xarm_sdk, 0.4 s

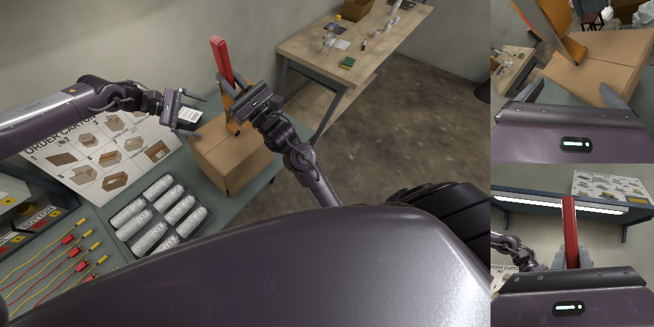R 527 -94 441, 78 46 43, 42 -89 19, 22. L 580 -4 269, -14 -85 -50, -73 43 -53, 110. Base. Head -17 60. Camera 119 -21 714, 47 -15 -87, -30 -95 0
right.set_servo_cartesian([527.0, -94.4, 441.1, 23.5, -62.1, -175.7])
right.set_gripper_position(169)
left.set_servo_cartesian([580.0, -4.2, 269.0, -133.5, -43.3, -156.1])
left.set_gripper_position(850)
base.move(0.0, 0.0, 0.0)
head.move(-17.3, 60.1)

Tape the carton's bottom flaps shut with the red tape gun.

right.set_servo_cartesian([515.8, -68.5, 431.8, 31.4, -61.3, -182.6])
right.set_gripper_position(4)
left.set_servo_cartesian([578.5, -3.4, 254.5, -133.4, -43.1, -156.5])
